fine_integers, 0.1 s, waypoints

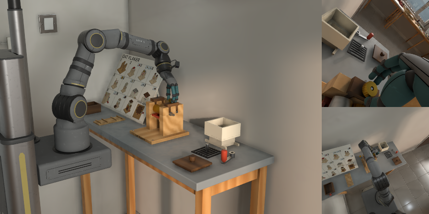R 474 -73 163, 0 0 -100, -25 -97 0, 27, tips 6 20 103, 20 60 105, 6 59 104. Base. Camera -492 -1412 610, 54 79 -28, 83 -56 -1
47365,-7270,16278,31128,-3889,-31,2669,589,2029,10280,2001,5999,10488,601,5918,10419,0,0,0

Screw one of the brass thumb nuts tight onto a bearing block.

47361,-7228,16308,30899,5855,17,2765,1357,2095,10448,2001,5880,10488,555,5895,10543,58,-73,0
